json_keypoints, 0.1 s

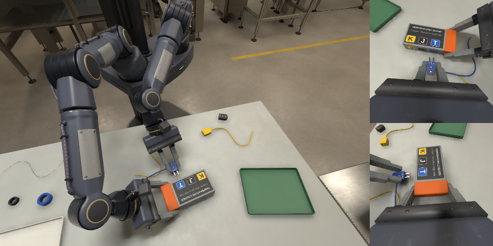R 566 -471 19, 34 64 -69, 88 -47 0, 79. L 509 -388 32, 62 -26 -74, -39 -92 0, 24. Camera 705 -552 575, -40 47 -79, 78 63 -2
{"right": {"points": [525.6, -547.6, 102.5, 522.2, -448.2, 19.2, 609.4, -494.3, 19.1]}, "left": {"points": [434.7, -356.4, 120.5, 500.8, -408.3, 32.1, 517.9, -368.2, 32.1]}}

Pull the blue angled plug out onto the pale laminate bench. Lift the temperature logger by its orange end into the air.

{"right": {"points": [525.3, -547.9, 98.9, 526.2, -451.2, 15.2, 604.5, -492.9, 14.8]}, "left": {"points": [430.5, -355.3, 118.4, 505.6, -390.4, 31.1, 511.8, -371.4, 31.1]}}
